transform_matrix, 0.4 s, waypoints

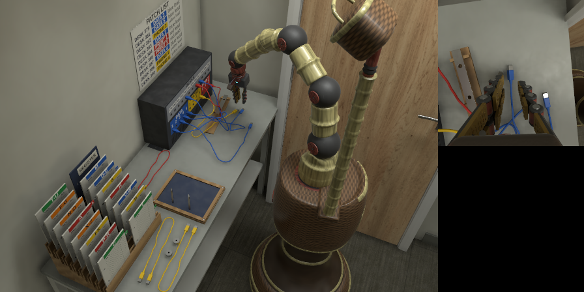R 439 -434 905, -6 -20 -98, -95 30 0, 25. Camera 165 1292 2308, 16 -69 -71, -98 -22 0
matrix: -0.292 -0.955 -0.057 0.439 -0.934 0.297 -0.196 -0.434 0.204 -0.004 -0.979 0.905; gripper: 0.025

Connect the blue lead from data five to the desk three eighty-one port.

matrix: -0.276 -0.879 0.390 0.426 -0.948 0.182 -0.261 -0.428 0.158 -0.441 -0.883 0.870; gripper: 0.021
